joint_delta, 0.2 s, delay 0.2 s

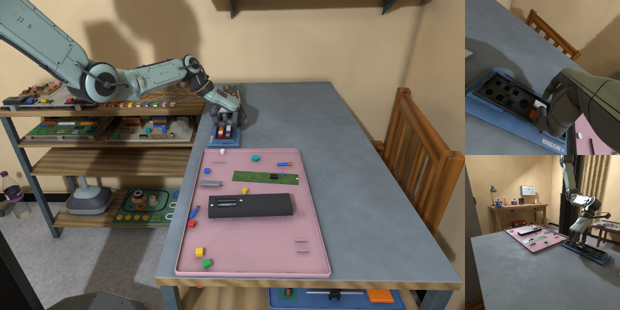R joints -43 31 56 -34 -69 69, 635 379 828, 2 2 -100, 95 -31 1, 8, tips 22 38 129, 24 76 131, 8 53 84, -14 49 74. Torso joints 725. Camera 433 -659 1359, 17 84 -52, 98 -22 -3

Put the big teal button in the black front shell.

R554443634544479370506t500495500i500503500m500500504r500499504
